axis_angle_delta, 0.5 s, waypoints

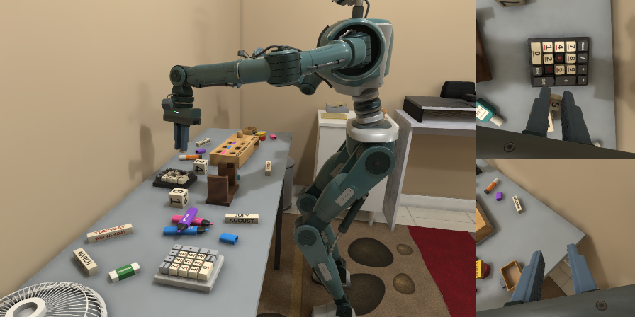R 535 -265 209, 43 63 -64, 82 -57 0, 29. L 545 437 115, 5 13 -99, 93 -35 0, 15. Base. Camera 163 1322 426, 21 -91 -35, -98 -22 0

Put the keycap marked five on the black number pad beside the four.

right position: 0.0 0.0 0.0
left position: 1.2 1.5 -0.7; rotation: 0.03 0.02 1.00 13.5; gripper: 1.0
base: 0.0 0.0 0.0
